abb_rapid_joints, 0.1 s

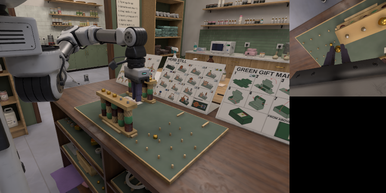R joints -56 108 72 136 65 89 107, 534 -94 192, 1 -1 -100, 19 98 -1, 18. Torso joints 604. Base. Camera 137 -560 431, 64 68 -36, 73 -69 1
MoveAbsJ [-55.6,107.7,71.7,136.4,65.1,88.8,107.4], vmax, fine, tool0;
g_MoveTo 18.0;
Set_torso [604.5];
Set_base [0.0,0.0,0.0];

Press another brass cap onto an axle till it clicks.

MoveAbsJ [-65.0,105.0,68.3,138.1,64.0,92.5,113.5], vmax, fine, tool0;
g_MoveTo 7.9;
Set_base [0.1,0.0,0.0];
